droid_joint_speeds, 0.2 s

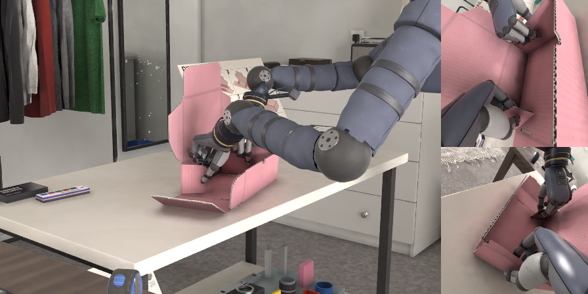R joints 51 25 -62 77 77 -67 -51, 542 -58 40, 3 -9 -100, 2 100 -9, 3, tips 15 30 124, 18 50 122, 6 44 74, -10 43 58, -21 39 58. L joints 24 32 -39 97 36 -45 -22, 578 135 39, 39 6 -92, -57 80 -19, 0, tips 14 -44 121, 16 -55 124, 6 -45 62, -10 -43 56, -22 -42 51. Torso joints 719. Base. Camera -44 1423 413, 40 -89 -21, -91 -41 0

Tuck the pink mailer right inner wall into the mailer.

[0.05, -0.01, -0.07, 0.03, -0.13, -0.05, 0.14, 1.00, 0.001, 0.016, -0.012, 0.001, -0.010, -0.005, 0.000, 0.005, -0.011, 0.000, 0.011, -0.017, 0.001, 0.005, -0.006, 0.00, 0.00, 0.00, 0.00, 0.00, 0.00, 0.00, 1.00, 0.000, 0.000, 0.000, 0.000, 0.000, 0.000, 0.000, 0.000, 0.000, 0.000, 0.000, 0.000, 0.000, 0.000, 0.000, 0.000, 0.000, 0.000, 0.00]
